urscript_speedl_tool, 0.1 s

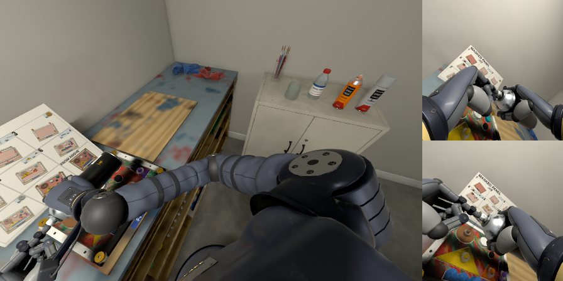R -369 424 140, -43 89 19, -83 -46 31, 32, tips 10 23 122, 20 75 124, 4 65 124, -12 71 121, -28 102 103. L -379 400 75, 0 -9 100, 97 25 2, 0, tips 21 -44 80, 17 -47 124, 6 -43 75, -10 -40 66, -22 -39 60. Base. Head -40 49. Camera 1498, 0 75 66, 100 0 0

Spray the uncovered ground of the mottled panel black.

speedl(in_tool([-0.079, -0.001, 0.005, 0.00, 0.00, 0.00]), a=5) # right
rq_move(211) # right
set_thumb([0.000, 0.000, 0.000]) # right
set_index([0.000, 0.000, 0.000]) # right
set_middle([0.000, 0.000, 0.000]) # right
set_ring([0.000, 0.000, 0.000]) # right
set_little([0.000, 0.000, 0.000]) # right
speedl(in_tool([-0.001, 0.027, 0.077, 0.00, 0.00, 0.00]), a=5) # left
rq_move(255) # left
set_thumb([0.000, 0.000, 0.000]) # left
set_index([0.000, 0.000, 0.000]) # left
set_middle([0.000, 0.000, 0.000]) # left
set_ring([0.000, 0.000, 0.000]) # left
set_little([0.000, 0.000, 0.000]) # left
set_base([0.000, 0.000, 0.00])
set_head([0.00, 0.00])
